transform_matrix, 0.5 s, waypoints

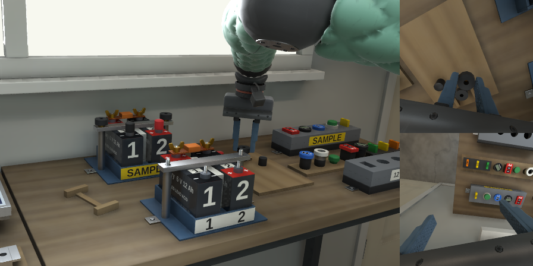R 661 -303 343, 0 0 -100, 0 100 0, 110. L 797 165 68, 0 0 -100, 85 53 0, 29. Base. Camera 250 1044 400, 59 -76 -29, -78 -63 6
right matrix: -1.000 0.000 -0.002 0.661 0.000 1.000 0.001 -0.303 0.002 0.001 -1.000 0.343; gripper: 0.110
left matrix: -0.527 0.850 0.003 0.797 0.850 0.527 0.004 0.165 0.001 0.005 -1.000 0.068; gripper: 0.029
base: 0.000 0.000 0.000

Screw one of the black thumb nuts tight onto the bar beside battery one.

right matrix: -1.000 0.000 -0.002 0.661 0.000 1.000 -0.001 -0.302 0.002 -0.001 -1.000 0.343
left matrix: -0.993 0.119 0.002 0.787 0.119 0.993 0.005 0.260 -0.002 0.005 -1.000 0.133; gripper: 0.001
